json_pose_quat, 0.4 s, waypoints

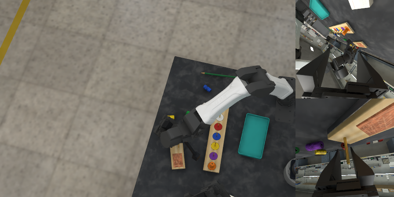R 500 -66 26, 65 -26 -71, 37 93 -1, 30. L 301 141 119, 16 -85 -50, 79 42 -46, 75. Camera 342 571 1801, 13 -40 -91, -98 -17 -7
{"right": {"position": [0.500, -0.066, 0.026], "rotation": [0.373, 0.171, 0.909, -0.074], "gripper": 0.030}, "left": {"position": [0.301, 0.141, 0.119], "rotation": [0.282, 0.350, 0.793, -0.411], "gripper": 0.075}}

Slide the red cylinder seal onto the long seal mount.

{"right": {"position": [0.503, -0.064, 0.017], "rotation": [0.380, 0.171, 0.906, -0.068]}, "left": {"position": [0.300, 0.140, 0.118], "rotation": [0.280, 0.349, 0.794, -0.412]}}
